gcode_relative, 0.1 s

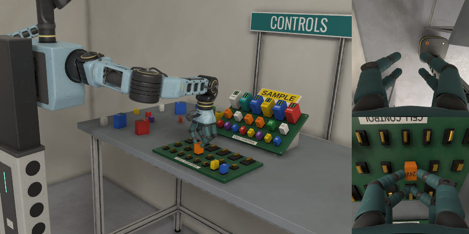R 349 -516 56, 0 2 -100, 14 99 2, 16, tips 18 -15 129, 19 17 130, -19 5 127, -19 -5 127. L 298 377 221, 0 0 -100, 0 -100 0, 34, tips 19 25 131, 19 -25 131, -19 -25 131, -19 25 131. Base. Camera -735 -1256 541, 75 60 -28, 63 -77 2

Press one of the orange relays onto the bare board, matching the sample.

T1 G91 G1 X0.1 Y-0.1 Z2.1 A0.0 B0.0 C0.0 S16.4
T2 G91 G1 X0.0 Y0.0 Z0.0 A0.0 B0.0 C0.0 S34.8
